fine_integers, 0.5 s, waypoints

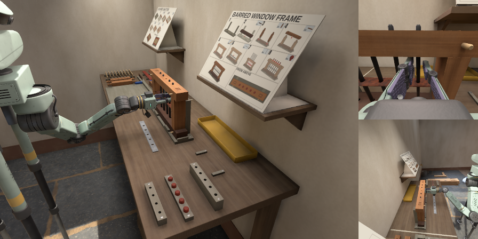R 792 91 193, 100 1 -3, 1 -100 0, 22. Base. Camera 444 -871 622, 33 81 -48, 93 -38 0
79154,9057,19331,-22497,-106,-21877,2178,0,0,0

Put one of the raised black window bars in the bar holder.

74752,9053,19635,-22792,-111,-21558,2181,7,1,0
